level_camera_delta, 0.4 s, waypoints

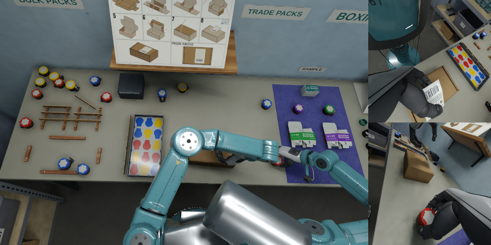R 475 1039 273, -10 99 -9, -70 0 72, 40, tips 15 18 124, 22 73 125, 4 74 125. L 200 921 303, -39 54 75, 26 -71 65, 51, tips 15 -14 124, 21 -80 125, 4 -80 125. Base. Camera 1095, 5 92 40, 100 -5 0

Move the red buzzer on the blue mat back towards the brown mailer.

R496527500500500500486t500505499i500496500m500498500 L500500500500500500499t500500500i500500501m500500500 B500500500
